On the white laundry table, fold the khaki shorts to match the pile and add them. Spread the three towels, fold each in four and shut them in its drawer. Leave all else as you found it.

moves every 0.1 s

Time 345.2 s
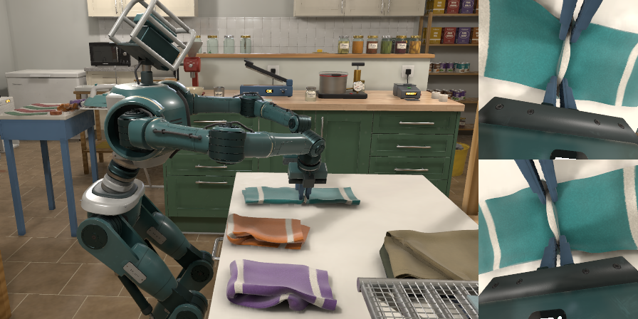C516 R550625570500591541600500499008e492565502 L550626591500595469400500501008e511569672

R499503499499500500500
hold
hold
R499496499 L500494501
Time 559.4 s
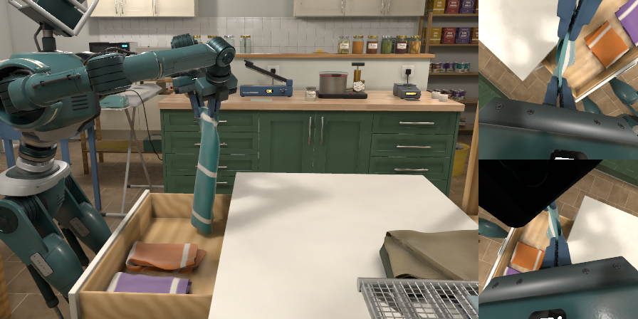C516 R480559569487584552586483549003e427523497 L470563586522598498415518451007e441529658

R492505501500499500500 L492506501
R492506501500498500500 L492505501500499501500
R492506501 L491505501500498501500
R491505501500499500500 L490505501
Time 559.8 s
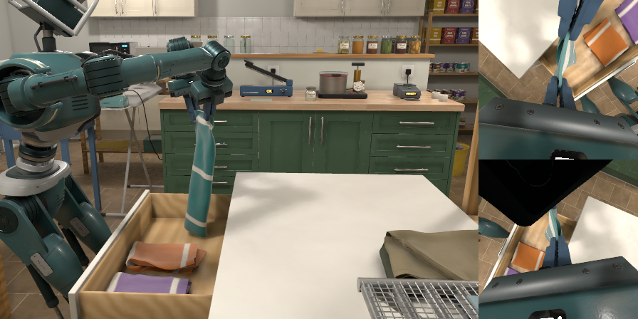C516 R477561569487584552585483550003e426524494 L466566586521598498415517449007e441531659

R490505501 L490505501
R490504501 L489504501
R489504501 L489504501
R488505501e495497493 L489504501
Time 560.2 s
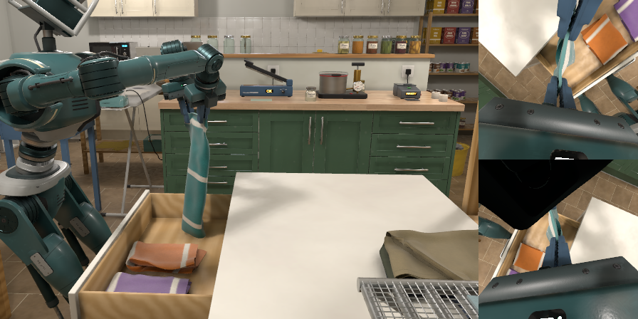C516 R471564570486584552585483550003e424525491 L461568587521598498416517449007e441532660

R488505501 L488505502
R488505501 L488505502
R488506501 L489506501500500500500
R488507500500501500500 L489507501500501500500
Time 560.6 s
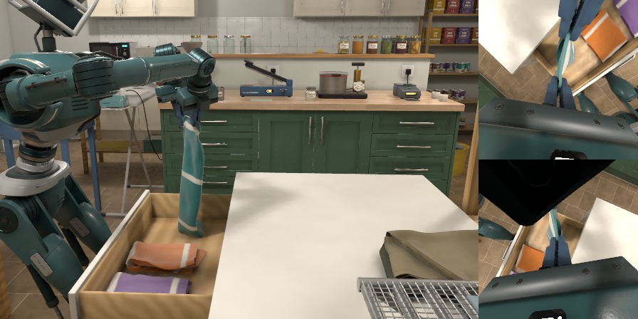C516 R466566570487584552585483550003e422525488 L456571587521598498415518450007e441533661

R488508500500502500500 L488508501500502500500
R488509501500502500500 L488509502500502500500
R488510501500502500500 L489510502500502501500
R488511500500502500500 L490511502500502501500
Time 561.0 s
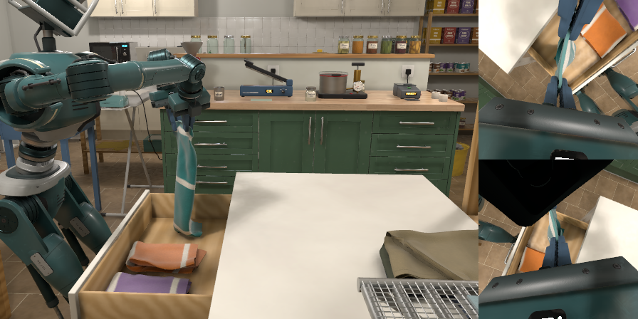C516 R461570571489584552587482547003e420526485 L451575588521598498414517453007e441536663

R488511500500502500500 L489511502500502500500e499501504
R489511501500502500500 L490511502500502500500e499501505
R489510501500502500500 L491510502500502500500e500506503
R489511500500502500500 L491511502500502500500e499507502
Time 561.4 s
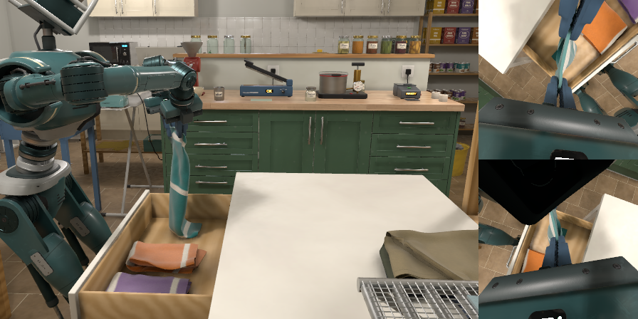C516 R456575571490584553588482544003e418527481 L446579589521598497412518456007e441537664

R490511500500502500500 L490511501500502500500
R490510500500502500500 L491510501500503501500
R491508501500503500500 L492509501500503500500
R490511501500503500500 L492511502500503500500
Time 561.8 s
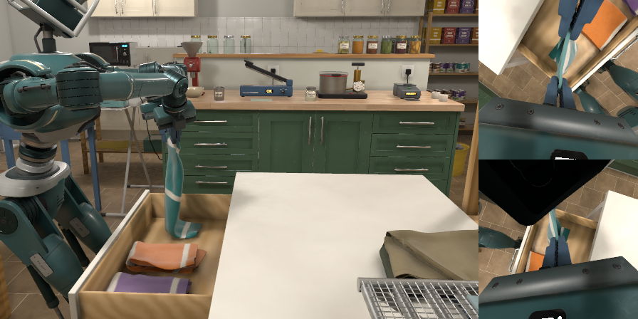C516 R451580572492584553590482541003e416529479 L443585589521598496410518459007e440540665

R491511500500503500500e497498497 L492511501500503500500
R491511500500503500500e497498497 L492511501500503500500
R491511500500503500500 L492511502500503500500
R491511500500503500500 L493511502500503501500
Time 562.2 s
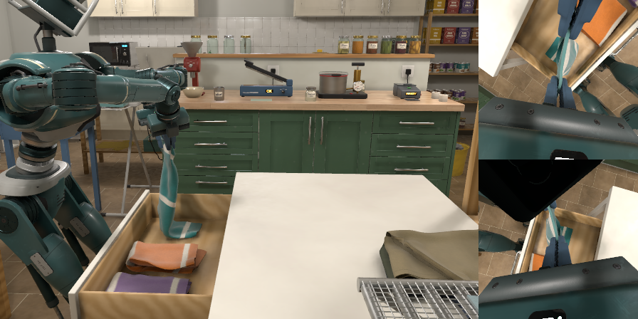C516 R447585572495584554591482537003e414529477 L439589590521598495409518463007e440542666

R492510500 L494509501500503500500
R495506500500501500500 L496506501
hold
hold
